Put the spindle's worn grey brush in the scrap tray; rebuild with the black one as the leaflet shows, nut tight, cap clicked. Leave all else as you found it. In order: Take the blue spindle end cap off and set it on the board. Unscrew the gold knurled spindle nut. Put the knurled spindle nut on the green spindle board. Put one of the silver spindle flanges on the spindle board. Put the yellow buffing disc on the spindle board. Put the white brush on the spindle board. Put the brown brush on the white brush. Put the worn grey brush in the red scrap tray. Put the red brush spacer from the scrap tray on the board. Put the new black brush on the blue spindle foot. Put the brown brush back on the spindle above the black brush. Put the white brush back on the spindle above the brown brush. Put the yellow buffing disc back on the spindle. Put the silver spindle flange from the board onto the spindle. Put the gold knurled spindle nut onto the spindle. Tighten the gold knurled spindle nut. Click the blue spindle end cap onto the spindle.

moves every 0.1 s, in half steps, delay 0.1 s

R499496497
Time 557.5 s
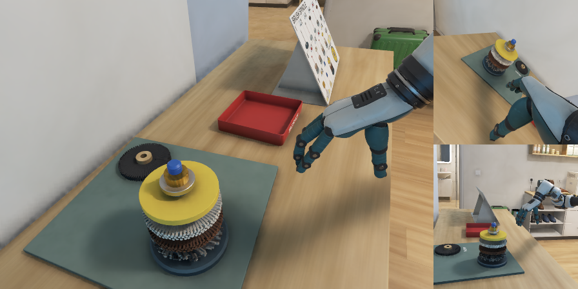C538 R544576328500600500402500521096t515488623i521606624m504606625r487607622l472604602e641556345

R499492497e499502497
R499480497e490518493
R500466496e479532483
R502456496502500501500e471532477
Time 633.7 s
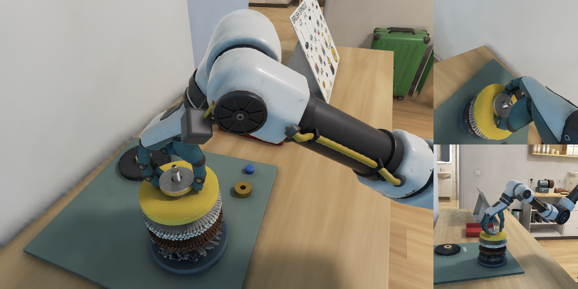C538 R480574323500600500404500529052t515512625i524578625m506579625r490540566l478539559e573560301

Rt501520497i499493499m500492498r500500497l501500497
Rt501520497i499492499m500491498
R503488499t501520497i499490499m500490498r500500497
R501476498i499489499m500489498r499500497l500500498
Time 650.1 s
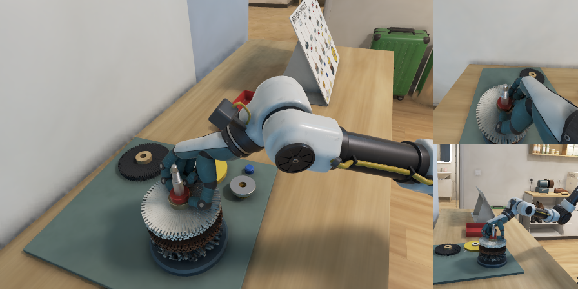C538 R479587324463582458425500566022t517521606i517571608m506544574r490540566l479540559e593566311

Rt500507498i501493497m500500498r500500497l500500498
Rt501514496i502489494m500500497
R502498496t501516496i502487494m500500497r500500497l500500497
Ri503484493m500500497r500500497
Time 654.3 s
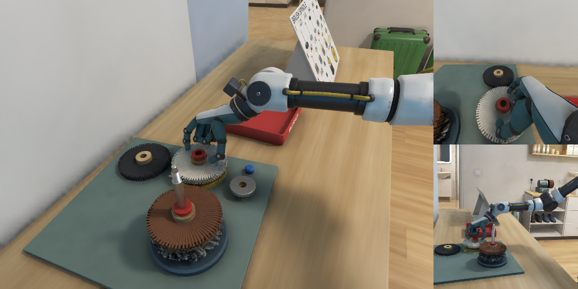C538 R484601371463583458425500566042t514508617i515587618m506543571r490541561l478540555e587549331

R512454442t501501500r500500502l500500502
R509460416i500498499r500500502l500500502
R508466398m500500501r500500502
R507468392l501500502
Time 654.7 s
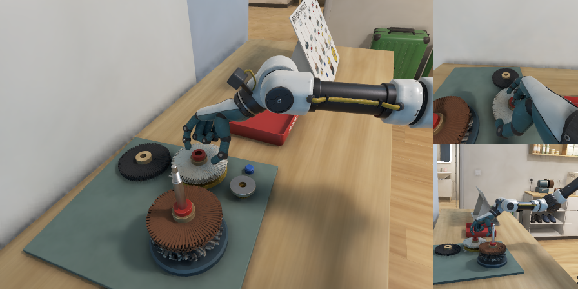C538 R485593358463583458425500566041t515508617i515585618m506544574r490541564l478539558e597552333

R508468393r500499501
R507470401r500499501
R505476423
R503482446
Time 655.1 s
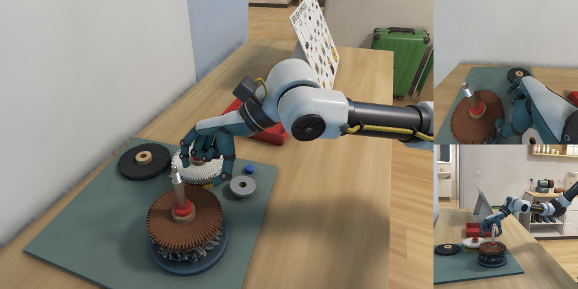C538 R487587337463583458425500566041t515508617i515585618m506544574r490540566l479539559e602559326

R502488472
hold
hold
hold
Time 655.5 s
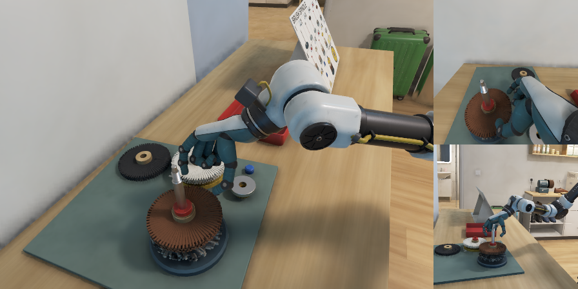C538 R487585333463583457425500566041t515508617i515585618m506544574r490540566l479539559e602562323

hold
R493508486t501505492i501495492
R482520476
R477528469t501504493i501496493
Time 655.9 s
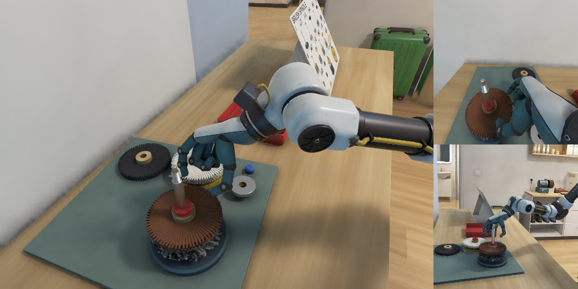C538 R486587331463583457424500566036t515511613i515581614m506544574r490540566l479539559e602562322

R475528468t501504495i501496496
R479526470t501504497i501495498
R481522475t500505498
R487516481t500505499i500495499
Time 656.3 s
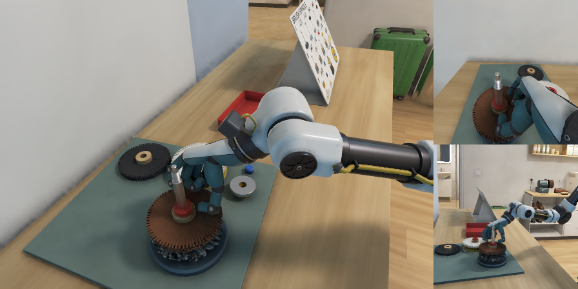C538 R481593325463583457424500565028t516517607i517576608m506544574r490540566l479539559e597566313

R491510487t500505500i500495500
Ri500495500
Rt500498500i501495500
Rt500501500i500497499
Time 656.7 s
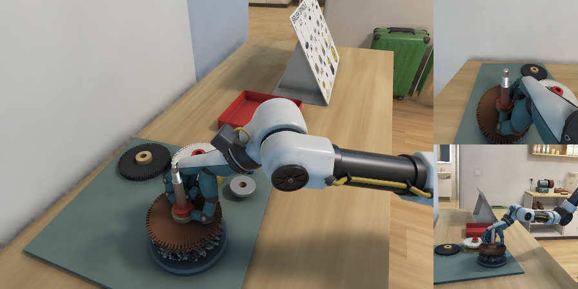C538 R479595324463583457424500566022t516520607i517571608m506544574r490540566l479539559e594567309

Rt501508498i501492497m500500497r500500498l500500498
Rt501515496i502488494r500500497
Rt501515496i502487494m500500497l501500497
Rt502517494i503484493m500500497r500500497
R501494498m500500497r500500497l501501498
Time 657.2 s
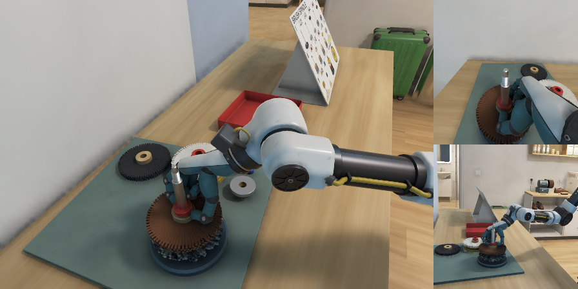C538 R479595324463583457424500566021t516521607i517570608m506544571r490540563l479539557e594567309

R501484498m500500497l500500498
R501466498m500500497r500500497l500500498
R501438498
R501412498m500500497r500501497l500501498
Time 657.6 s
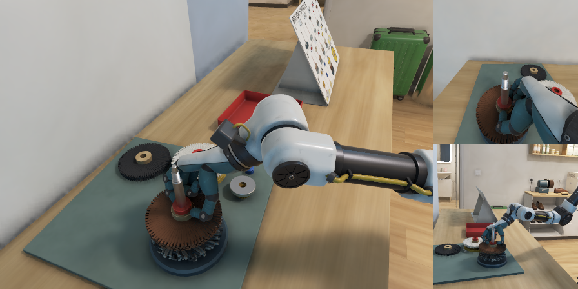C538 R479593324463583457425500566021t517521607i517570608m506544568r490540560l479540554e594567310

R502396496
R502394496m500500497r500501498l500501498
R501402498
R500418500
